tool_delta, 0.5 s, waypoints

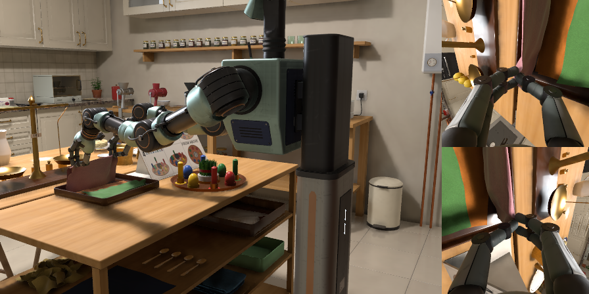R -440 339 1726, -59 77 25, -65 -64 41, 0, tips 0 -4 144, 12 7 147, -12 7 143. L -544 339 1561, -48 77 43, 65 64 -41, 0, tips 0 8 145, 12 -2 146, -12 -2 146. Base. Camera 1226, 0 18 98, 100 0 0

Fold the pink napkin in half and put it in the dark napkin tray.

R499450506510501501501t500521487i500479489m500490495 L499550506491500499500t500477487i500516491m500516491 B500500500
